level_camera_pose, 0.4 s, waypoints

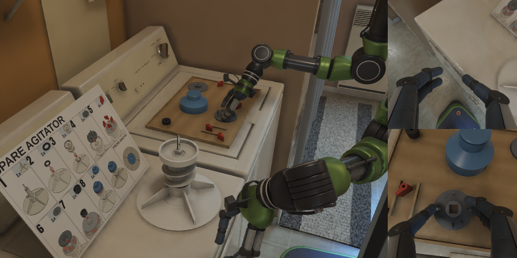R 129 736 1226, -48 87 14, 17 -6 98, 57, tips 0 -38 145, 12 31 146, -12 41 147. L 76 639 516, -46 87 -20, -39 0 92, 36, tips 0 27 146, 12 -26 147, -12 -26 147. Base. Camera 776, 1 56 83, 100 -1 0
R532684557452587514517494598057t500500500i500500500m500500500 L519660379454587480461500592036t500500500i500500500m500500500 B500500500

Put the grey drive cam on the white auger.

R532677555452587513517495598042t500507499i500499500m500487498 Lt500501500
